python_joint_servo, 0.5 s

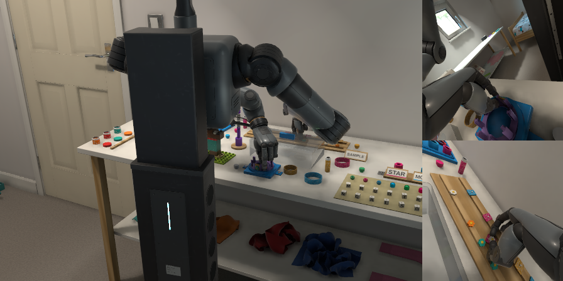R joints 14 45 -30 97 35 -50 17, 594 -262 11, 2 1 -100, 96 29 2, 3, tips 16 31 107, 25 56 109, 6 45 63, -14 43 57. L joints 73 14 -92 97 117 -44 -67, 242 -192 40, -18 -11 -98, 77 60 -21, 0, tips 17 -36 124, 24 -55 125, 6 -45 63, -14 -43 56. Torso joints 651. Base. Camera -1179 -463 725, 88 29 -38, 30 -95 -3
right.servo_j([0.243, 0.777, -0.522, 1.694, 0.615, -0.870, 0.301])
right.gripper.move(0.003)
right.move_thumb(0.016, 0.031, 0.107)
right.move_index(0.025, 0.056, 0.109)
right.move_middle(0.006, 0.045, 0.063)
right.move_ring(-0.014, 0.043, 0.057)
left.servo_j([1.268, 0.238, -1.606, 1.694, 2.037, -0.776, -1.161])
left.gripper.move(0.000)
left.move_thumb(0.017, -0.036, 0.124)
left.move_index(0.024, -0.055, 0.125)
left.move_middle(0.006, -0.045, 0.063)
left.move_ring(-0.014, -0.043, 0.056)
torso.move(0.651)
base.move(0.000, 0.000, 0.000)

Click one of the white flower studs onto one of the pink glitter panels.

right.servo_j([0.239, 0.787, -0.517, 1.717, 0.620, -0.893, 0.308])
right.gripper.move(0.000)
right.move_thumb(0.019, 0.046, 0.101)
right.move_index(0.024, 0.043, 0.102)
right.move_ring(-0.013, 0.042, 0.057)
left.servo_j([1.270, 0.240, -1.605, 1.700, 2.037, -0.775, -1.157])
left.move_thumb(0.020, -0.047, 0.120)
left.move_index(0.023, -0.045, 0.121)
left.move_ring(-0.013, -0.042, 0.057)
torso.move(0.650)
base.move(0.000, 0.000, 0.001)
